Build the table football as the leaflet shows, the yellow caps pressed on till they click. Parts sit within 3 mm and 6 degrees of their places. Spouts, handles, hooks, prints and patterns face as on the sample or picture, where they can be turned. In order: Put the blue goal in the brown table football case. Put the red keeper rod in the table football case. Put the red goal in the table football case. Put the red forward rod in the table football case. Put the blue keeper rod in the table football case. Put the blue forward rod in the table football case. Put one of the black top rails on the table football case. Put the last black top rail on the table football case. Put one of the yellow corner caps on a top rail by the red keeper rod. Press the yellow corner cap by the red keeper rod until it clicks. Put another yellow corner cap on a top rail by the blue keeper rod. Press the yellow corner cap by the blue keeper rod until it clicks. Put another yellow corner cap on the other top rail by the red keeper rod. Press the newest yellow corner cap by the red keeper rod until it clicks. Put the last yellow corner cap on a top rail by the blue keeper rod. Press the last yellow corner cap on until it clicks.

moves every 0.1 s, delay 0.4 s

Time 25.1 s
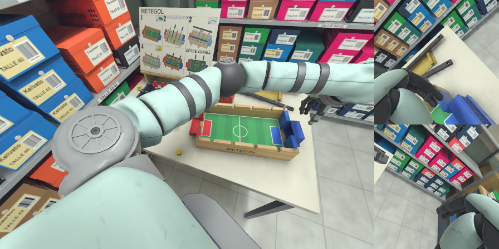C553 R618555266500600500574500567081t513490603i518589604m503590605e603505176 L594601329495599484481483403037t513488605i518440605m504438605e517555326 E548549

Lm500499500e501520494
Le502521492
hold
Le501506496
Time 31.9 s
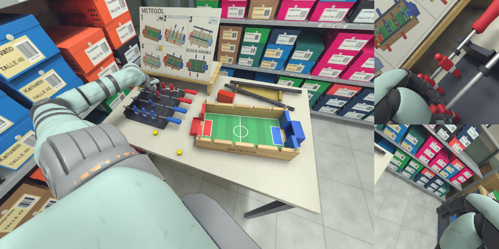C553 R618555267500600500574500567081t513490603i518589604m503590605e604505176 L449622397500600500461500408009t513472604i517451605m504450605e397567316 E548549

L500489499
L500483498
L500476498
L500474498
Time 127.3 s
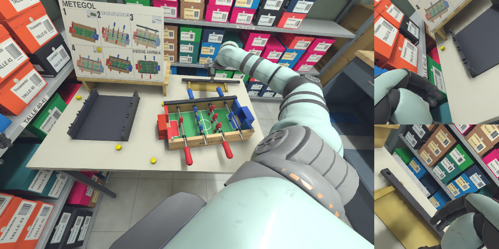C554 R539613414499600499492501600035t513516605i518563606m503563606e587562329 L383594290500600500533500406036t513485604i518436606m503436606e379572198 E460549

R502516507
R501510501
R501503499501500499500
R500499498
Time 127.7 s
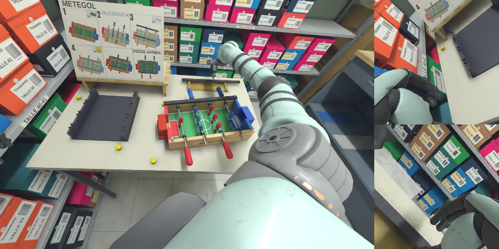C554 R545621430499600499496501600035t513516605i518563606m503563606e570570337 L383594290500600499533500406036t513485604i518436606m503436606e379572198 E460549

hold
hold
R500505499
R500512500500501500500t500505500i500496500m500497500
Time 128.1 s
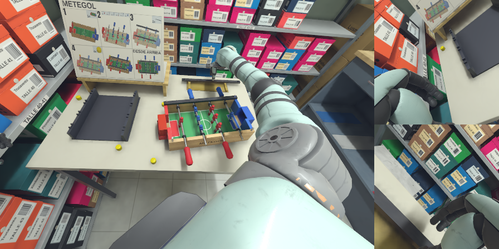C554 R545624431500600500496500600035t513516605i518563606m503563606e568571337 L383594290500600500533500406036t513485604i518436606m503436606e379572198 E460549

R499513500t500507500i500494500m500494500
R500510499i500494500
R500505498t500506500i500494500m500494500
R500500498t500505500i500494500m500494500
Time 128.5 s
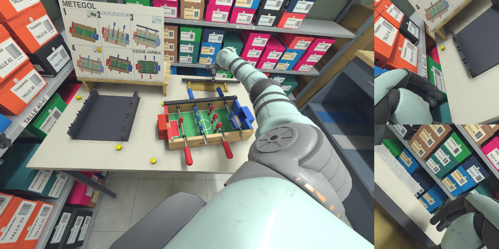C554 R545627431500600500497500600034t513516605i518563606m503563606e566573337 L383594290500600500533500406036t513485604i518436606m503436606e379572198 E460549

Rt500505500i500494500m500494500
Rt500505500i500494500m500494500
Rt500502499i500498499m500499499
Rt500504499i500498499m500499499
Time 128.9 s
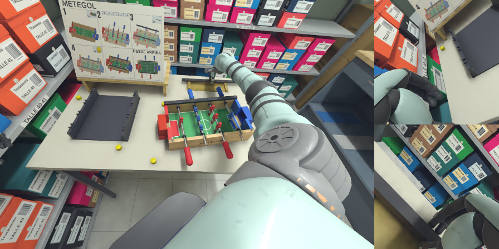C554 R545630431500600500497500600019t513524605i518555606m503555606e564574337 L383594290500600499533500405036t513485604i518436606m503436606e379572198 E460549

hold
hold
R500490498t500504499
R500480498
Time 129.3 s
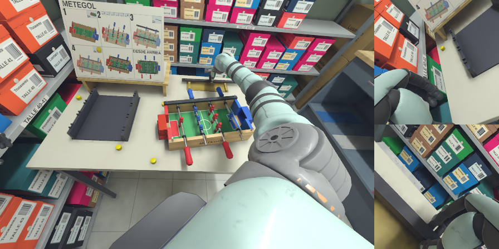C554 R545630432500600500497500600016t513525605i518553606m503553605e564574337 L383594290500600499533500406036t513485604i518436606m503436606e379572198 E460549

R499468495
R497459489500499500500
R493460478500497500500
R488465467500495500500
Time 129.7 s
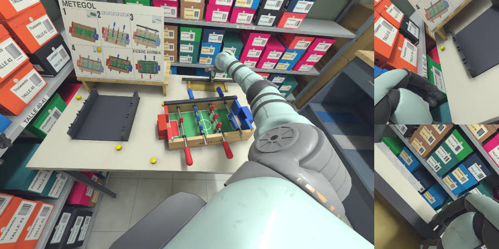C554 R545627431500600500497500600015t513525605i518553606m503553605e566572337 L383594290500600499533500405036t513485604i518436606m503436606e379572198 E460549

R483472459500494500500
R479477456500494501500
R475480457499494501500
R472480460498494500500
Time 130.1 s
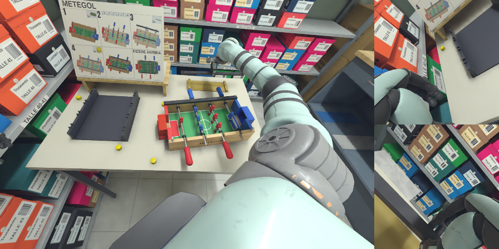C554 R543613425501600501494499600015t513525605i518553606m503553605e575568335 L383594290500600499533500405036t513485604i518436606m503436606e379572198 E460549

R468479464499495500500
R465479468499496501500
R461479473499497501500
R458480477499497500500
